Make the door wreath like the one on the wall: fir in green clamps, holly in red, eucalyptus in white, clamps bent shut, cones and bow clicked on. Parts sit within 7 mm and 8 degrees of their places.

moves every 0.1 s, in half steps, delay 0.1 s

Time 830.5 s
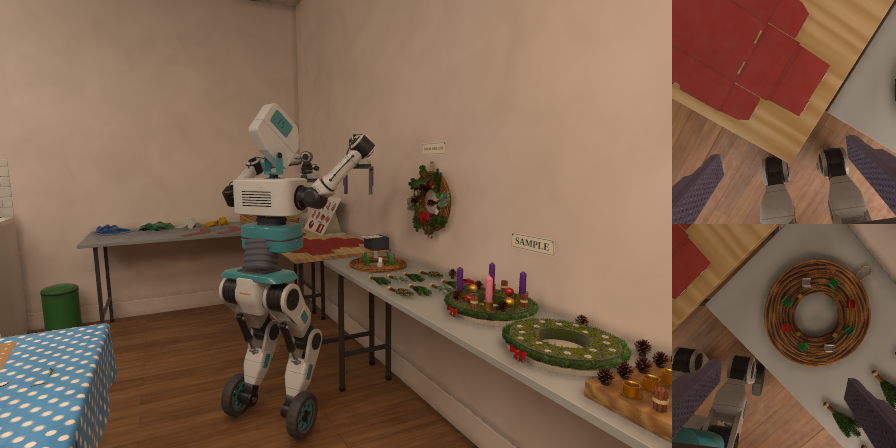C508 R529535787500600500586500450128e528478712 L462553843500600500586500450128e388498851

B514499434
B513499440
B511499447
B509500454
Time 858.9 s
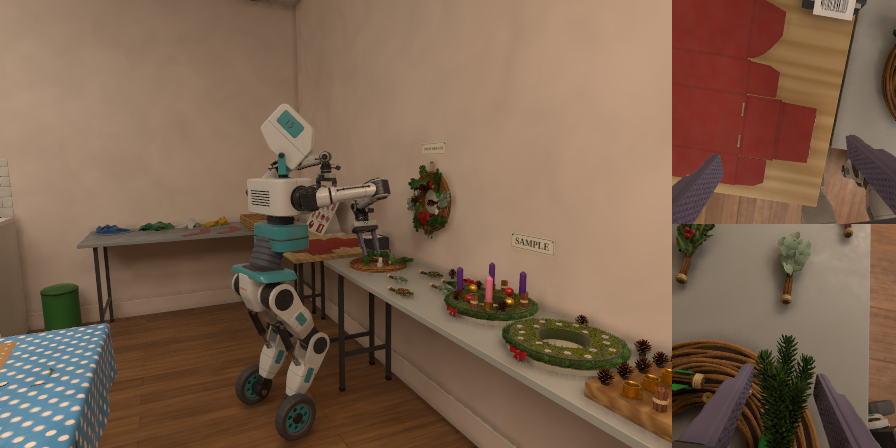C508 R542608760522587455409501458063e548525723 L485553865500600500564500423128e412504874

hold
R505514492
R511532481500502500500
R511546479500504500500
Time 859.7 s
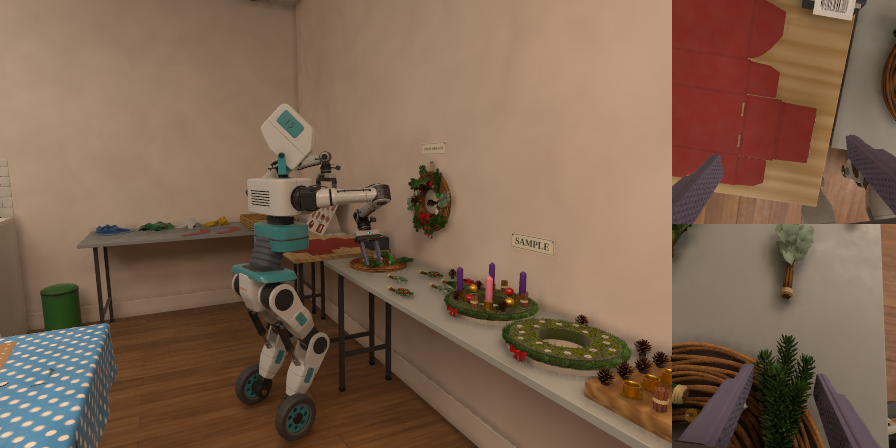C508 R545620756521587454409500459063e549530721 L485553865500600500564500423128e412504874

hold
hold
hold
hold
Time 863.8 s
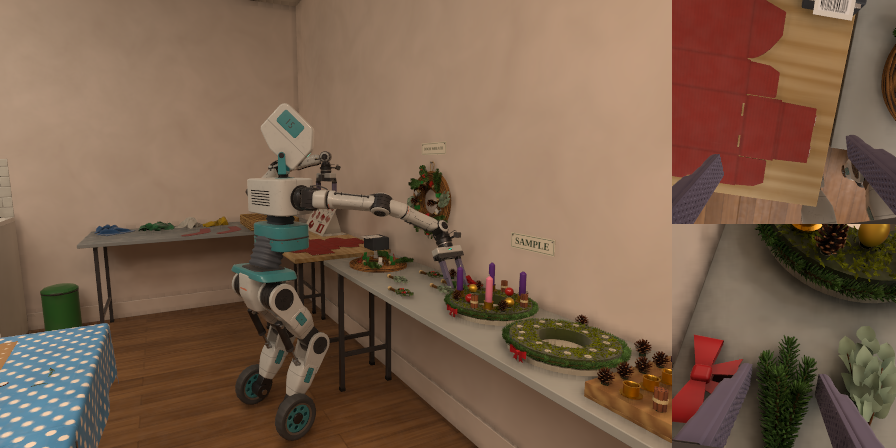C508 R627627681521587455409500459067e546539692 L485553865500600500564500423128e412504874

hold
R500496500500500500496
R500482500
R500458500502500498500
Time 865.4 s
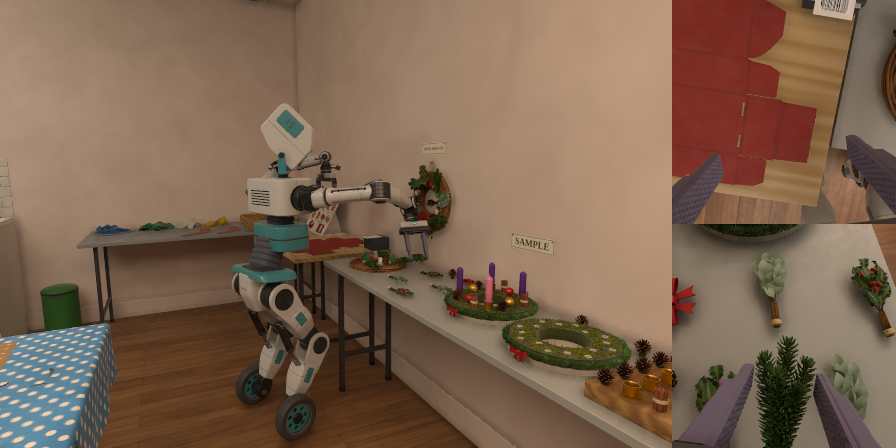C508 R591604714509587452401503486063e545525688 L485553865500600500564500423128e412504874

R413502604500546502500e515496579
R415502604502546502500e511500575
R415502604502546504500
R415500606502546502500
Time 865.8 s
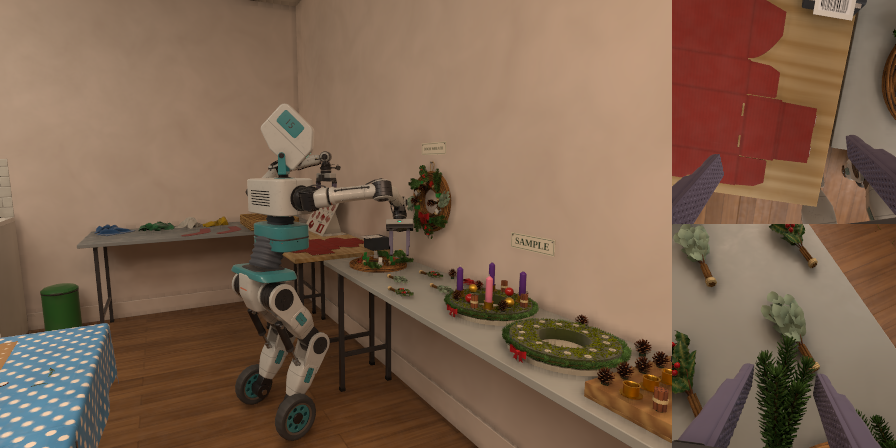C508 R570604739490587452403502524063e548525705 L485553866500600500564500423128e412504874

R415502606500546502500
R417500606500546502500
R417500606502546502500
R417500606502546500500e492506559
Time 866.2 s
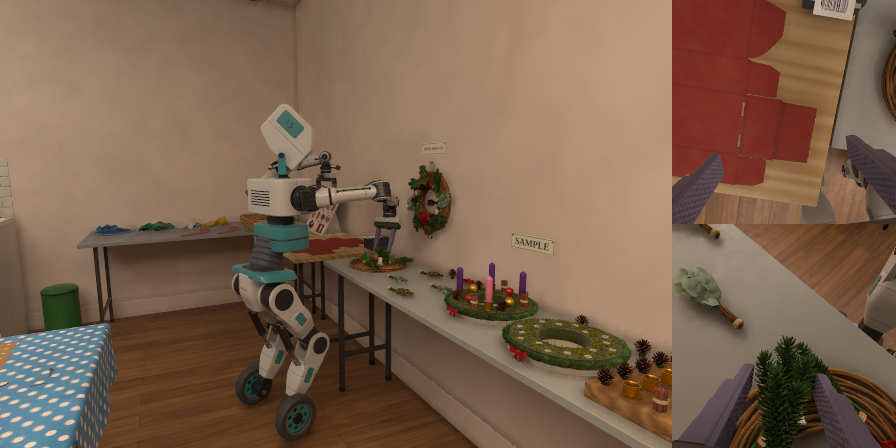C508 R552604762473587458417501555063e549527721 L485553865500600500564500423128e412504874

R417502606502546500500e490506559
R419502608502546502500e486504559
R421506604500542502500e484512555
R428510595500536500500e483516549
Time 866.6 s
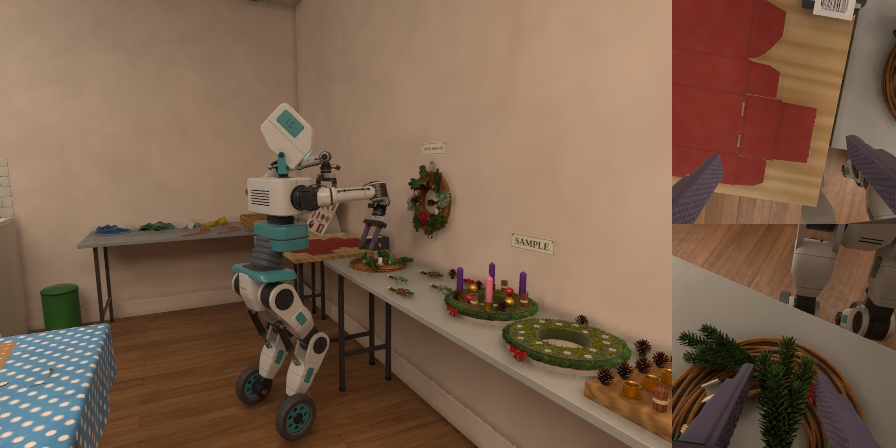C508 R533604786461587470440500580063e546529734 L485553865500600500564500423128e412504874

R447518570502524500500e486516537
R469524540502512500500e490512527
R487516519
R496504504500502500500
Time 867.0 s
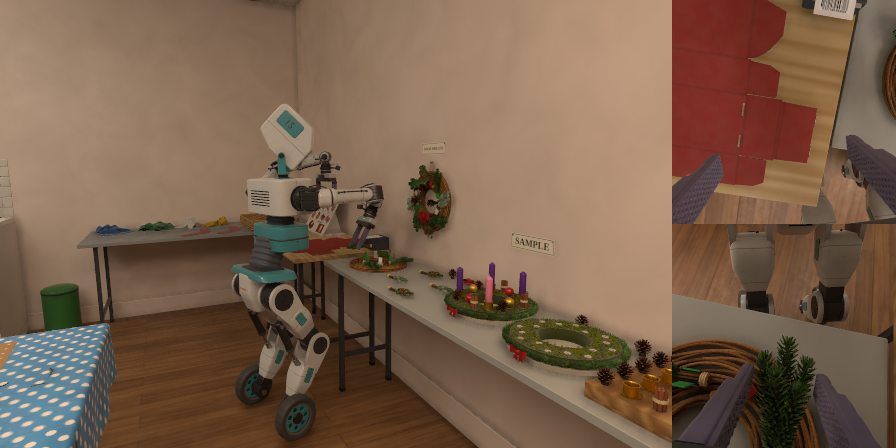C508 R521608801456587478456500590063e543532743 L485553866500600500564500423128e412504874

hold
hold
R492516495
R483534491
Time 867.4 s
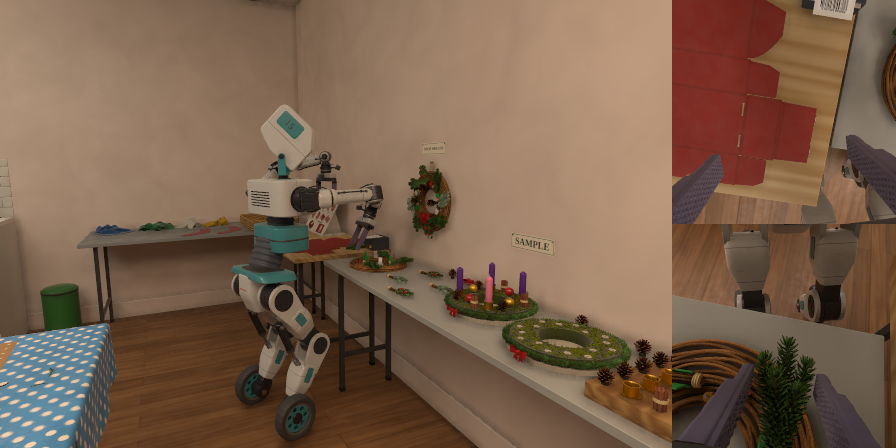C508 R521608802455587479457500590063e543532744 L485553865500600500564500423128e412505874

R483546491
R485550493
R492546495
R498534498500502500510
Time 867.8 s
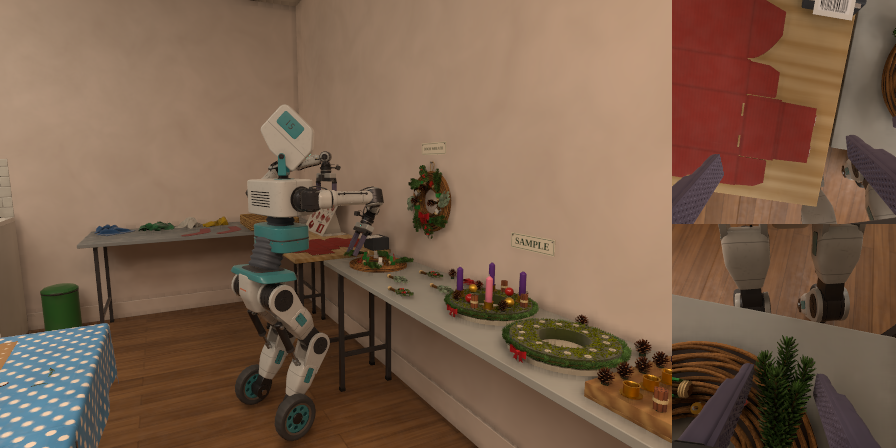C508 R517617800455587478457500590063e543536743 L485553865500600500564500423128e412505874

R500516500502502500505
hold
R500500500500500500500
hold
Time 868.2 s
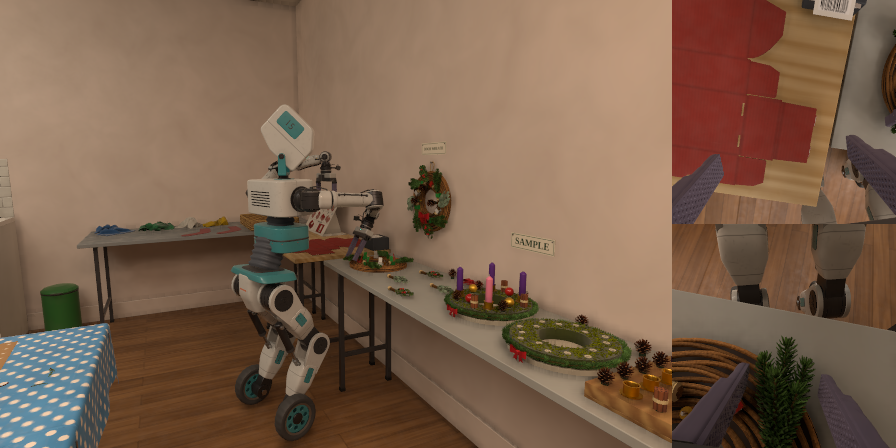C508 R517622800455587479458500591068e543539743 L485553865500600500564500423128e412505874

hold
R502496502
R508482505
R519464507500498500500
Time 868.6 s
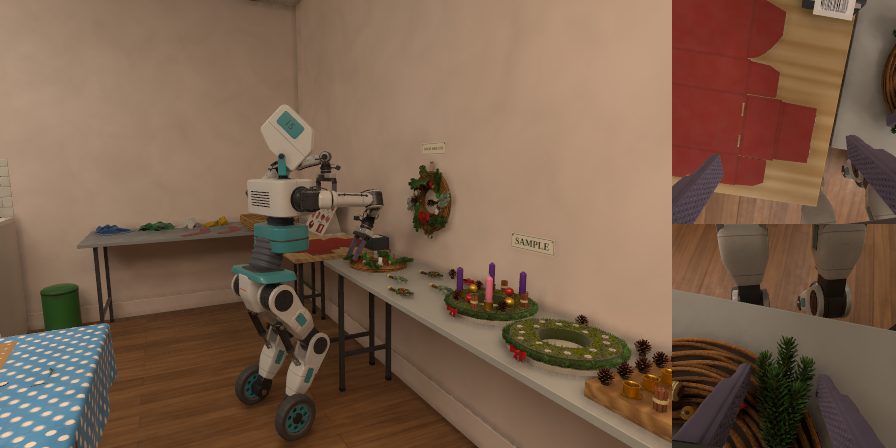C508 R517621800455587479458500591068e543539743 L485553865500600500564500423128e412505874

R536440496500494500500
R549426477500486500500
R546446433500474500500
R537478391500464500500
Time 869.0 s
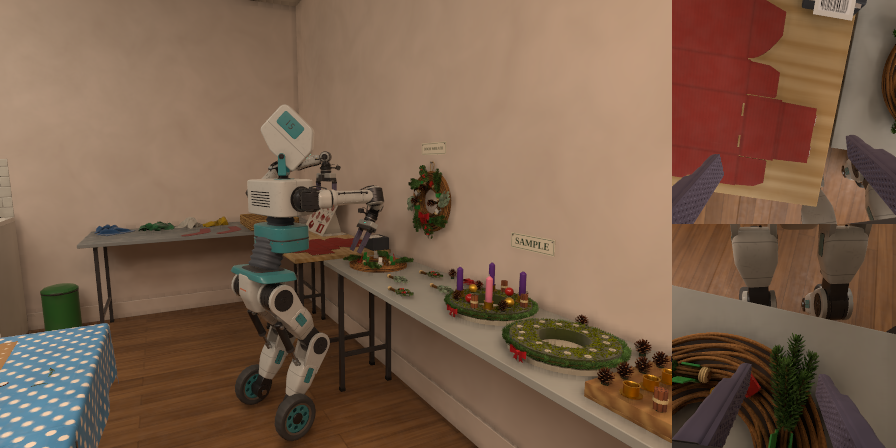C508 R524610799456587477453500588068e543533742 L485553865500600500564500423128e412505874

R533496371500458500500
R533500369498458500500e516480417
R531502372498458500500
R531500372498458500500
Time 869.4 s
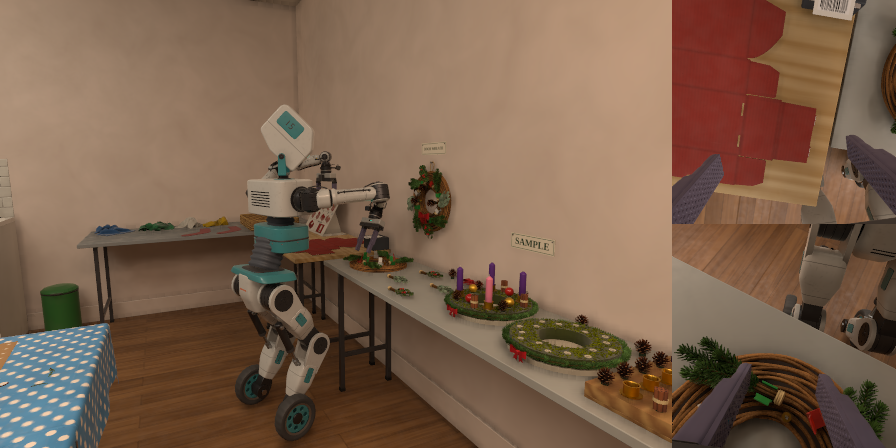C508 R532607773465587466429500571068e548528724 L485553865500600500564500423128e412505874

R531500370498458500500
R531502372498458500500
R533500371498458500500
R533500373498458500503
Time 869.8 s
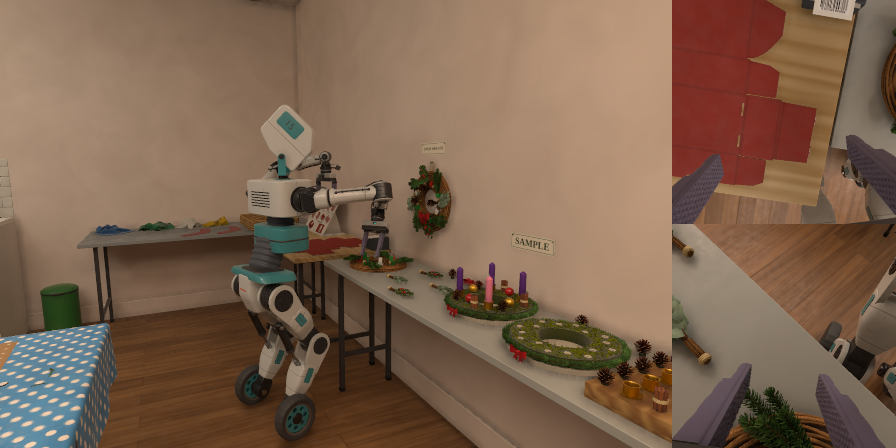C508 R539607745478587456411500545068e548527702 L485553865500600500564500423128e412505874

R533500373498458500500e469506396
R531500374498458500500e456506391
R532500376498458500500
R534502375498458500500
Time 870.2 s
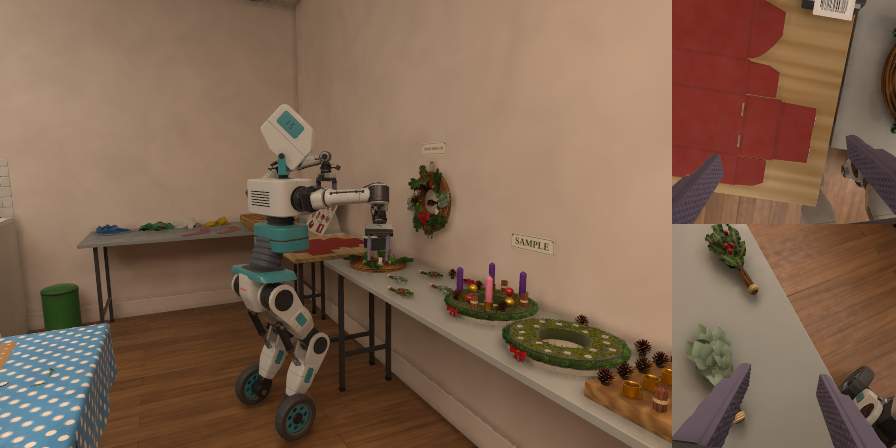C508 R546607717493587452401500515071e541528678 L485553865500600500564500423128e412505874

R533500373498458500500
R534502375498458498500
R532512382498462498500
R531522392498466500500
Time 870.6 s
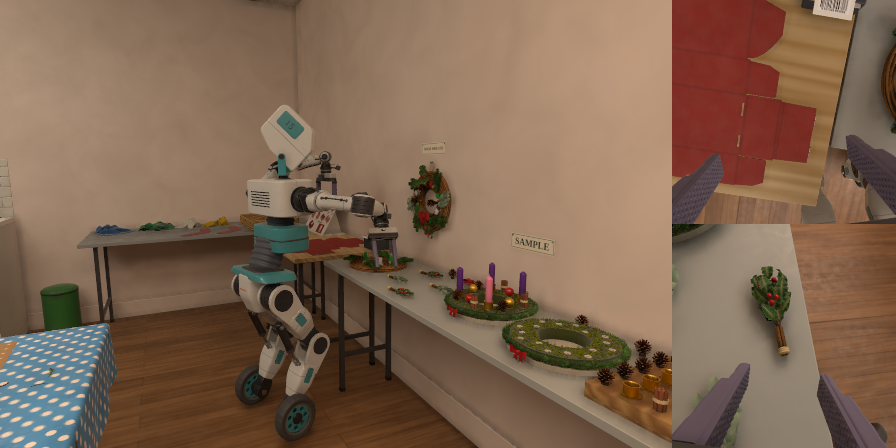C508 R553607690508587452401500483071e521538653 L485553865500600500564500423128e412505874

R523526420498478500500
R515528455498490498500
R509520481498498498500
hold
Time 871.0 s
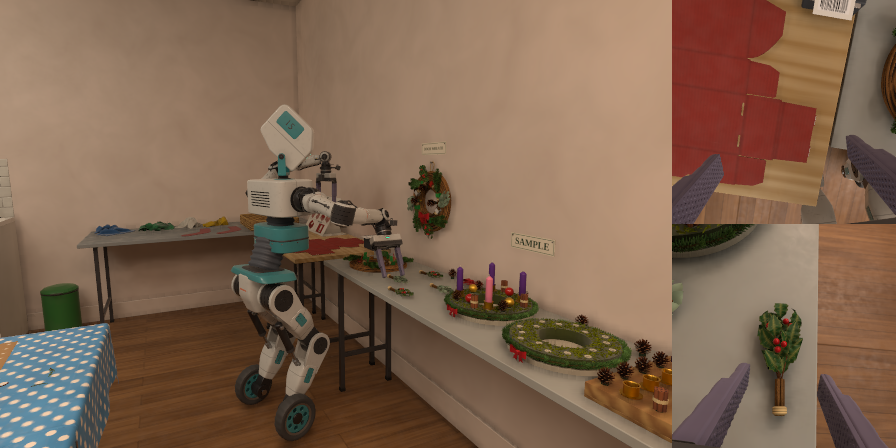C508 R558613673517587454406500467071e505543643 L485553865500600500564500423128e412505874

hold
hold
R505508492500496500500
R513518481500490500500
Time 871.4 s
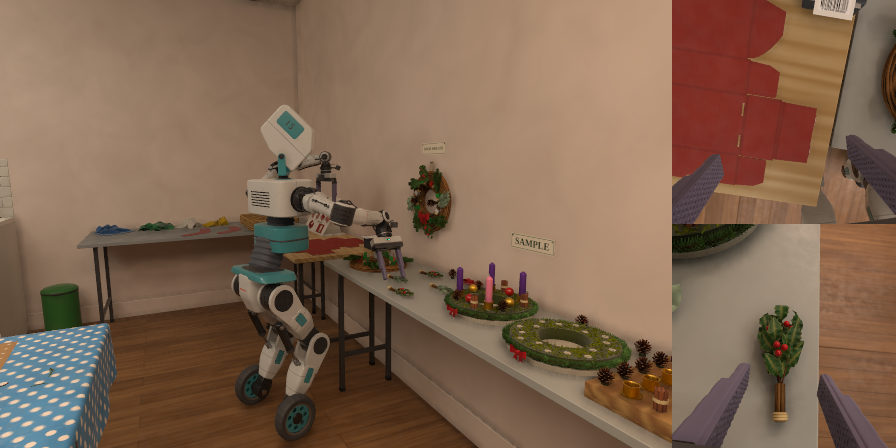C508 R558614672517587453406500466071e505543643 L485553865500600500564500423128e412505874

R518532467500484500500
R523542458500482500500
R523544456500488500500
R521540460500494498500
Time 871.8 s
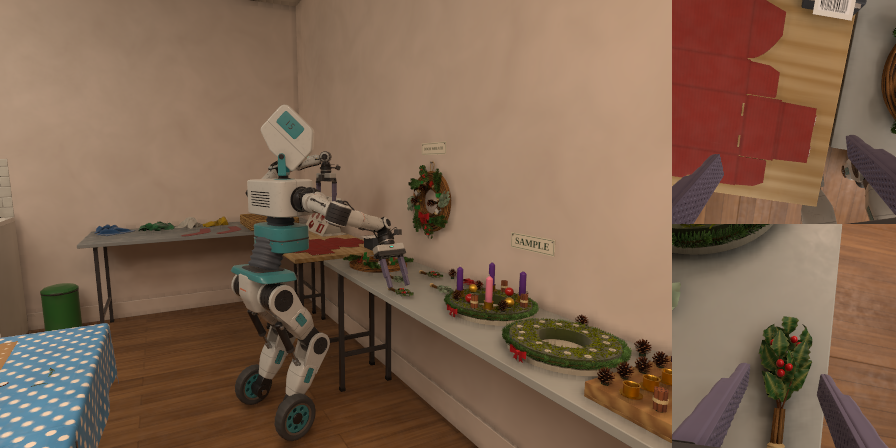C508 R562620666521587455410500457071e501542641 L485553865500600500564500423128e412505874

R516530467
R512516475500500500496
R507506487
hold
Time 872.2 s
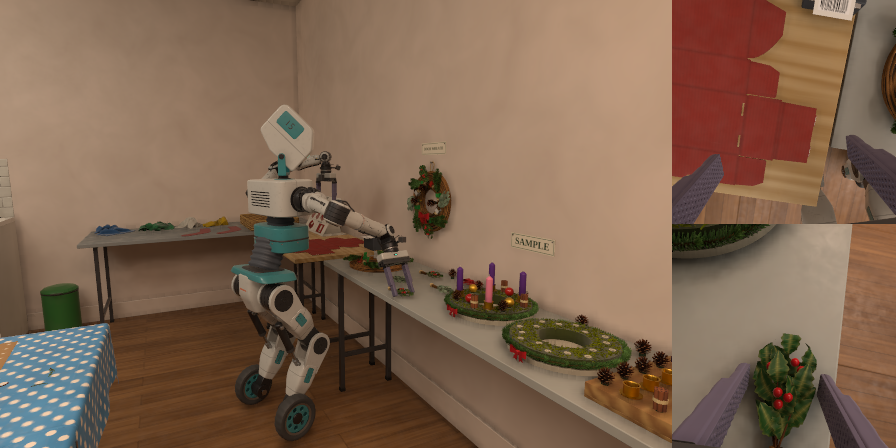C508 R565627658523587455411500455071e499542640 L485553865500600500564500423128e412505874

R500500500
R500500500500500500496
hold
R500500500500500500496
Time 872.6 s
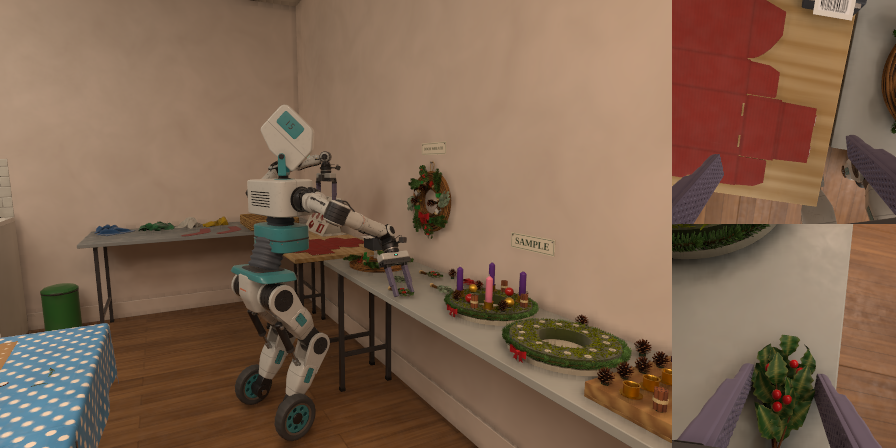C508 R566627658523587455411500455063e499541640 L485553865500600500564500423128e412505874

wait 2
Re502492500
Re510474501
Re514468503
Re512468505
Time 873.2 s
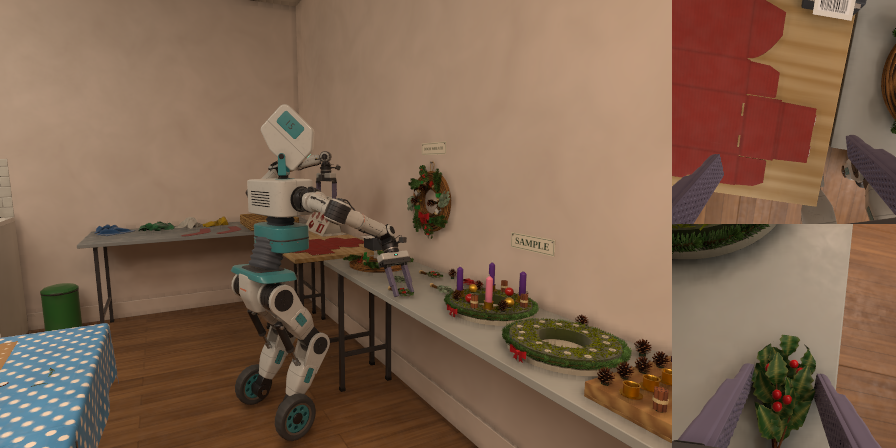C508 R566627658523587455411500455063e500539640 L485553865500600500564500423128e412505874

Re512468505
Re515462509
Re519456511
Re527444514
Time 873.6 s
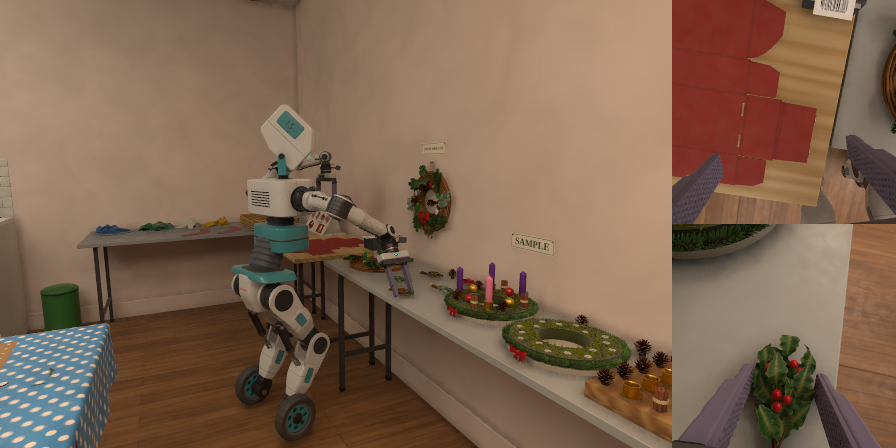C508 R566627658523587455411500455063e502536641 L485553865500600500564500423128e412505874

Re525458514
Re515472509
Re511476507
Re511478507
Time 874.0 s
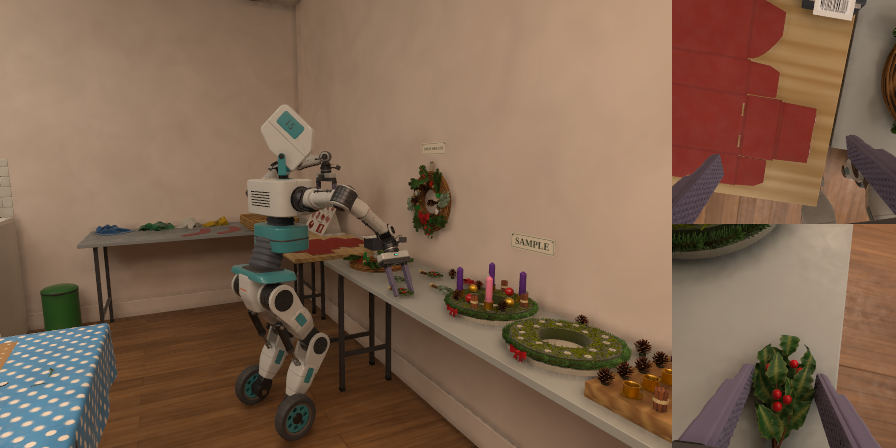C508 R566627658523587455411500455063e507527643 L485553865500600500564500423128e412504874

R500498500e509478507
R500482500e500474504
R498458500
R500424500
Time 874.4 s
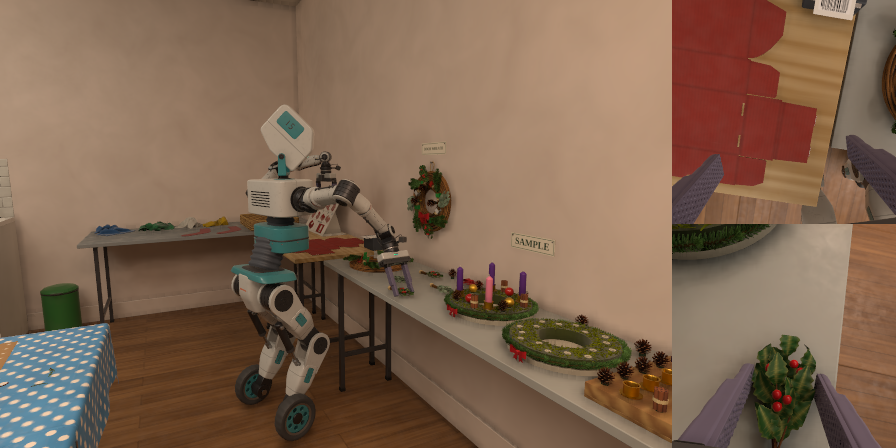C508 R566626658523587455411500455063e508522645 L485553865500600500564500423128e412505874

R500402506500506500500
R498414534502532498500
R495444567502558498500
R494474591502574498500
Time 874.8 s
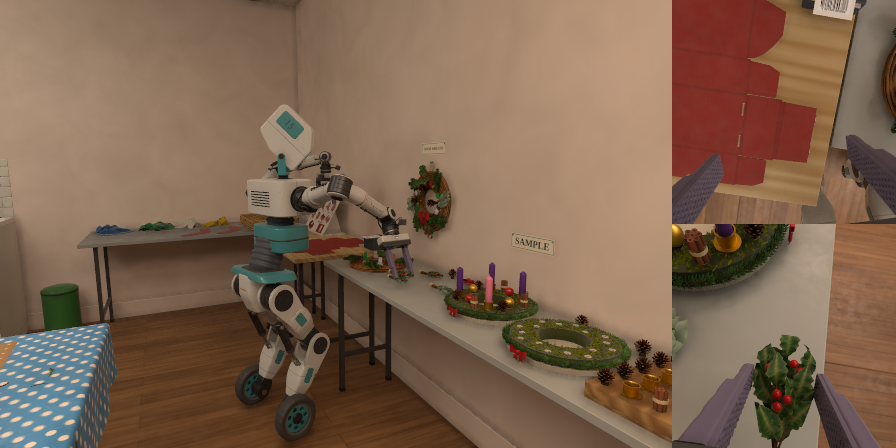C508 R566609659521587455409501459063e504519644 L485553865500600500564500423128e412505874

R491494601502582498500
R489502605502586498500
R491502607504586498500
R493502609506586498500
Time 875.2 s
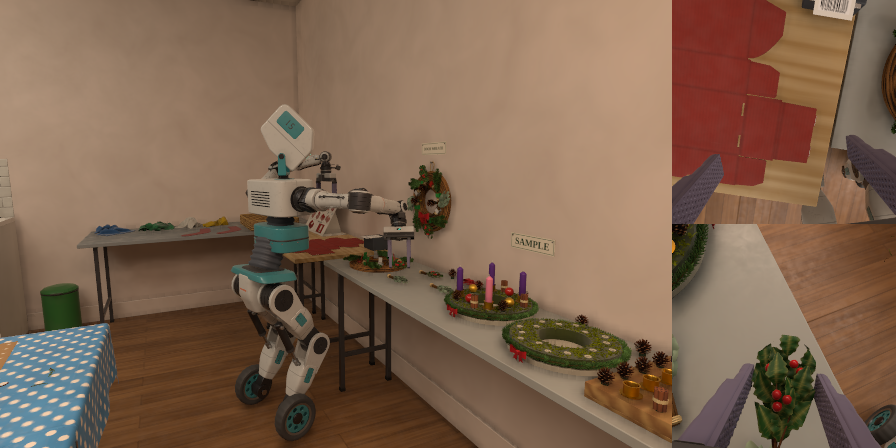C508 R564604682492588453403503523063e524534655 L485553865500600500564500423128e412505874

R493502611506586498500e550534563
R498502612506586498500
R502500614508586495500
R502502614508588495500
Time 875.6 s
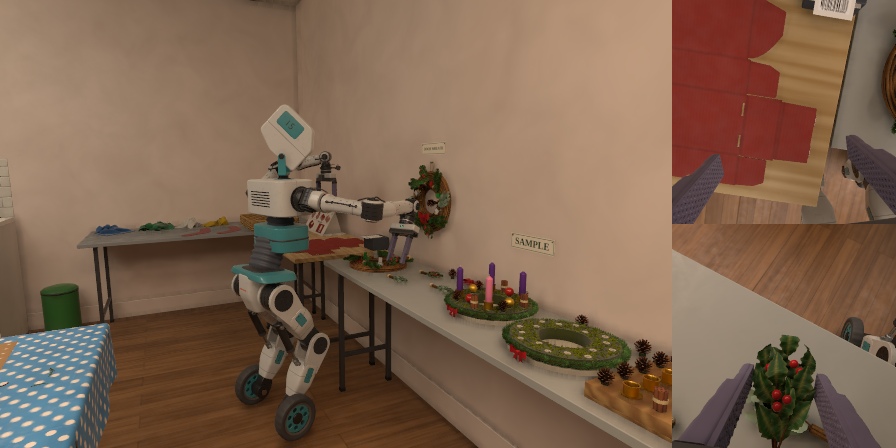C508 R563604706467590471437502577063e536543669 L485553865500600500564500423128e412505874

R506502616510590497500
R510502618510590499500
R514500619510590499500
R518500619510592497500
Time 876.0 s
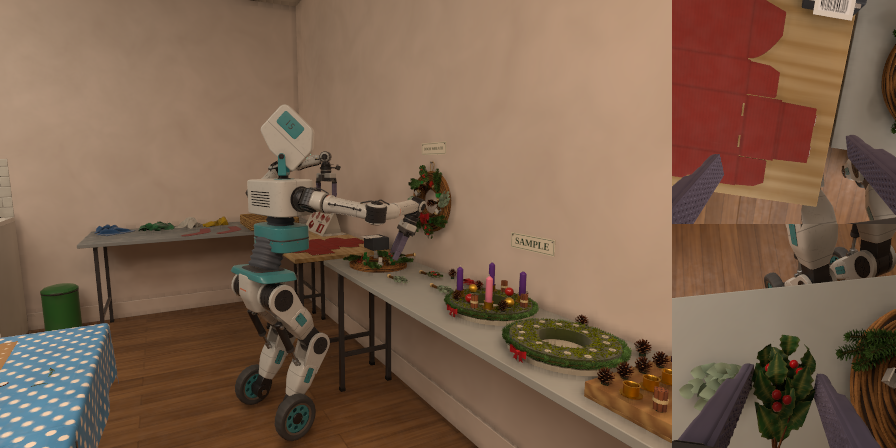C508 R564605732459591502498497600063e539547676 L485553865500600500564500423128e412505874

R522500619512592499500
R526500619512590499500
R528500618512590499500
R530498618514590499500
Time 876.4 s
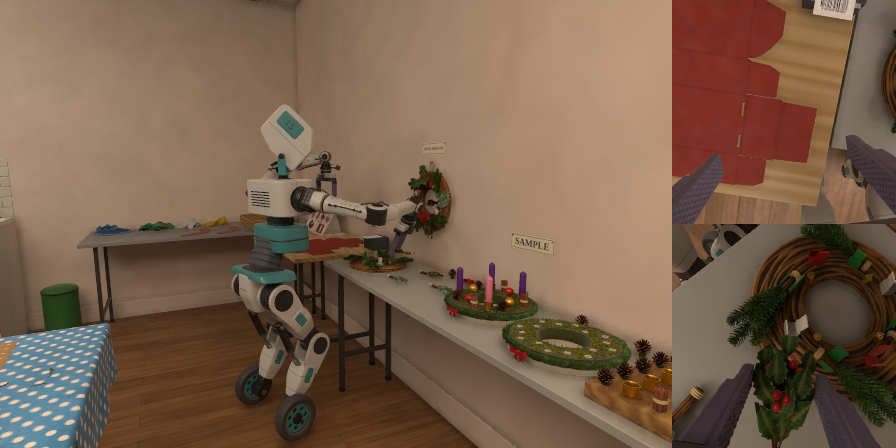C508 R568605758472590534562490578063e539549677 L485553865500600500564500423128e412505874

R532498616516590501500
R534498612516588501500
R533498604516582499500
R521498573512556497500
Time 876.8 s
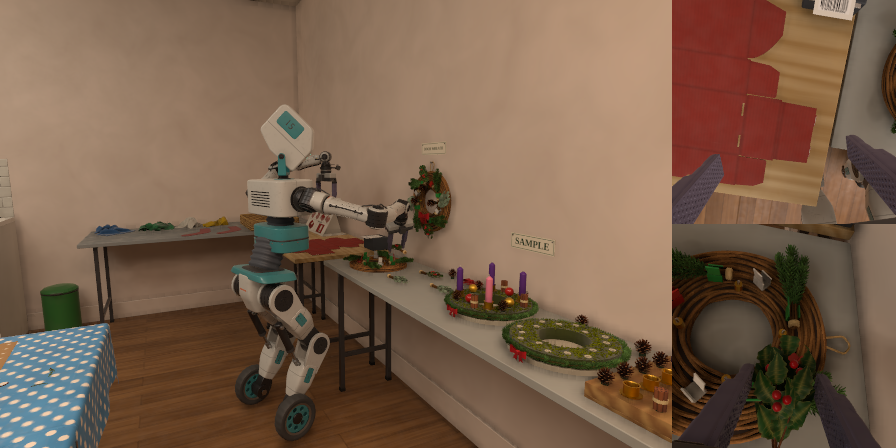C508 R574604780497586551595486529063e540552681 L485553865500600500564500423128e412505874

R511498539508528497500
R507500520504514500500
R505502516502512500500
R503502518502510498500
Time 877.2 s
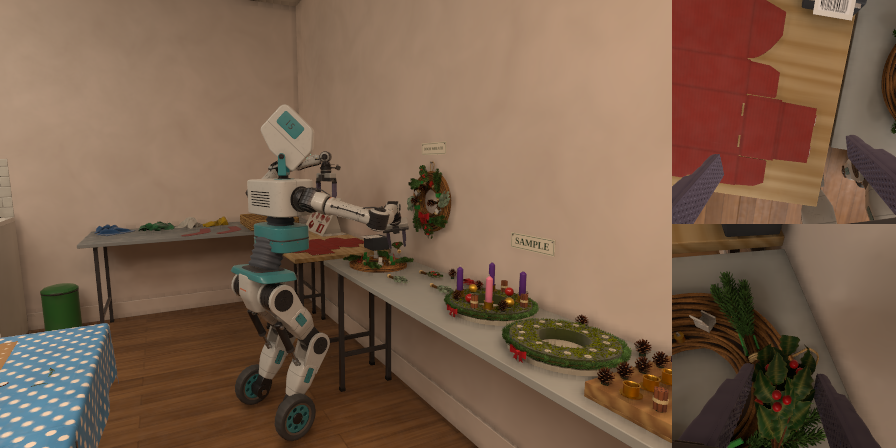C508 R578604794517582555599485493063e542554686 L485553865500600500564500423128e412505874

R498496530502506496500e496546530
R500496528502508498500e479596546
R509508509502514502500e465608546
R512510503502516502500e469580538
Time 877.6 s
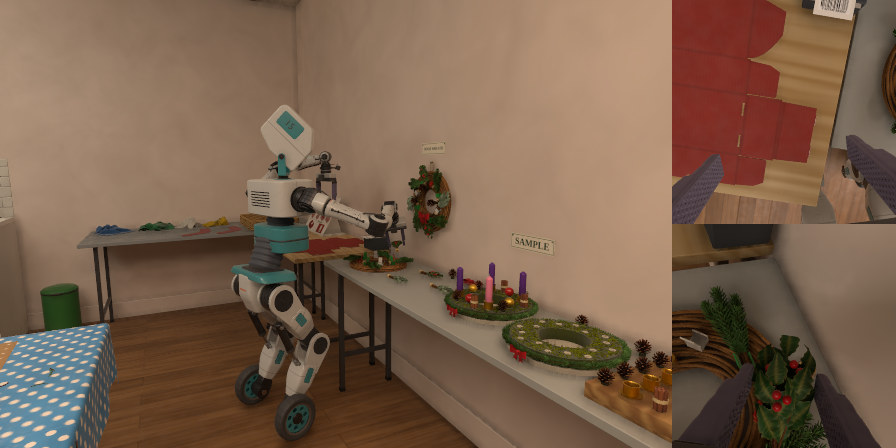C508 R578604799521580556598484486063e541565693 L485553865500600500564500423128e412505874

R509504509502516500500e476552536
R507500518502514500500e481542539
R505500518502512500500e479542542
R505506520502512500500e477540544
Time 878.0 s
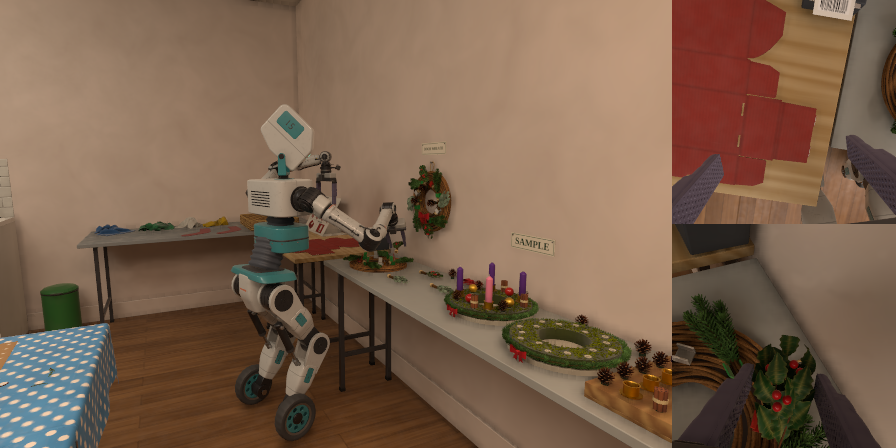C508 R581605802527580554595486474063e535579701 L485553865500600500564500423128e412505874

R506514526502510500500e475536546
R506518528502508500500e479526540
Re489514521
hold
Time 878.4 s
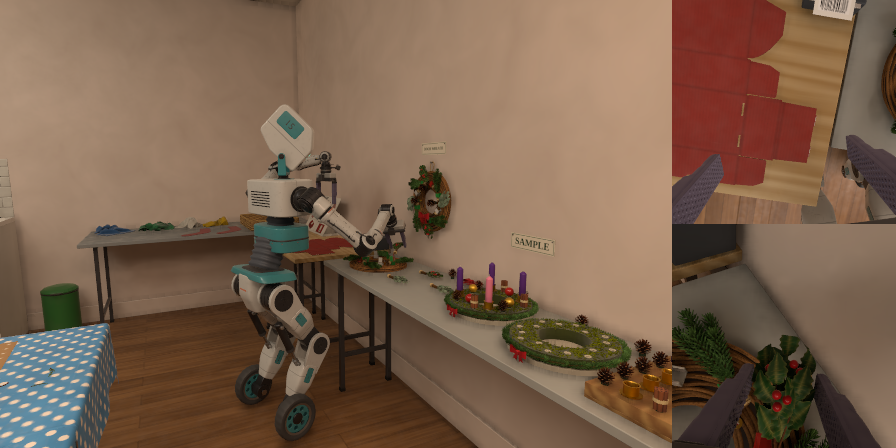C508 R582608807530579553593487467063e530586710 L485553865500600500564500423128e412505874

R498500500
hold
hold
R505516510498502504500
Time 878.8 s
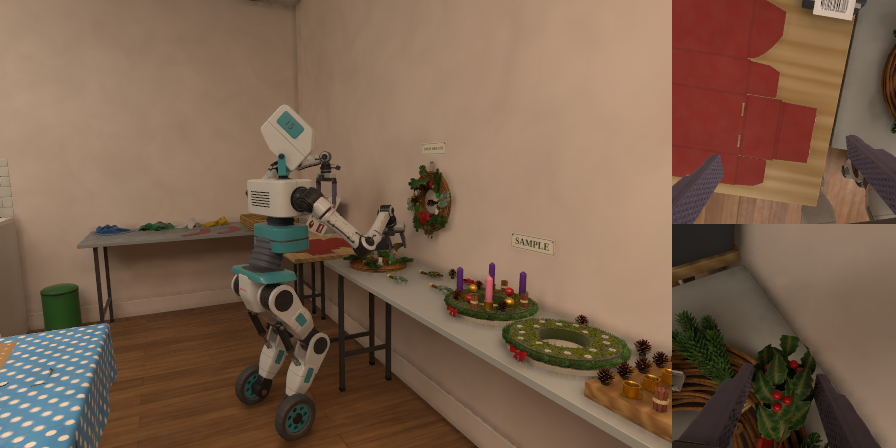C508 R582608807531579553593487466063e529587711 L485553865500600500564500423128e412505874

R509534519497502510500
R509546521493500519500
R507546514490500525500
R502540506491500519500
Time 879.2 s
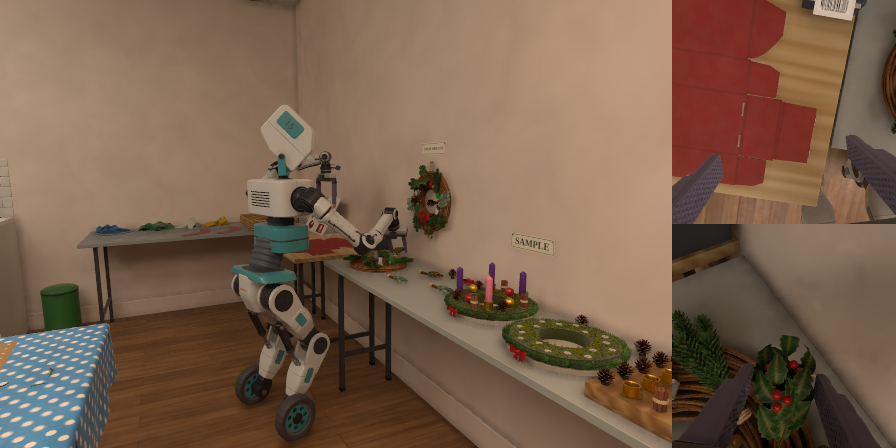C508 R583616811522584550594495466063e530586716 L485553865500600500564500423128e412505874

R500532502496500506510
R500518500500500500505
R500506500500500500500
hold
